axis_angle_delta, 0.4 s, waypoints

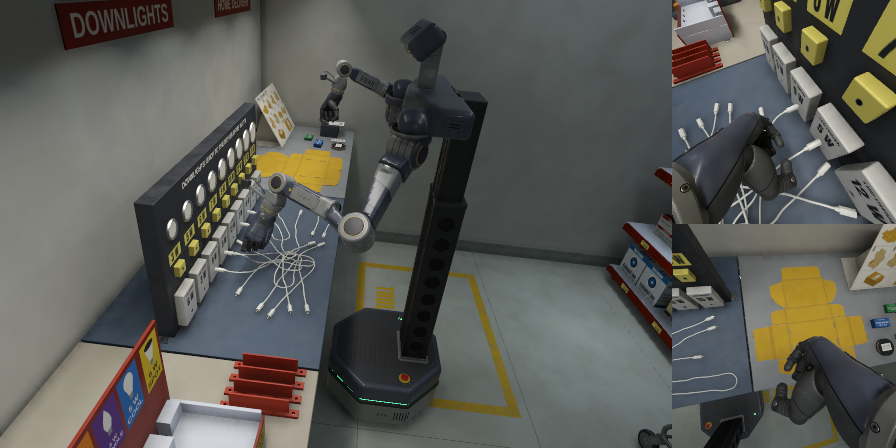R 357 -387 302, -27 51 -82, 69 -49 -53, 10, tips 17 29 106, 18 65 108, 6 43 75, -10 41 66, -21 39 59. L 554 291 87, 40 -29 -87, -9 -96 28, 10, tips 17 -29 106, 17 -65 108, 6 -44 74, -10 -41 65, -21 -40 59. Base. Camera 227 1400 850, 3 -86 -50, -99 -8 8

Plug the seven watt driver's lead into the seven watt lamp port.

right position: 0.0 0.0 0.0; gripper: 0.9; thumb: 0.0 0.1 0.0; index: -0.1 0.0 0.0; middle: 0.0 0.0 0.0; ring: -0.1 0.0 0.0; little: 0.0 0.0 0.0
left position: 3.0 -8.0 -2.1; rotation: 0.93 -0.27 -0.25 12.7; gripper: 1.1; thumb: 0.0 0.0 0.0; index: 0.0 0.0 0.0; middle: 0.0 0.0 0.0; ring: 0.0 0.1 0.0; little: 0.0 0.1 0.1
base: 0.0 0.0 0.0
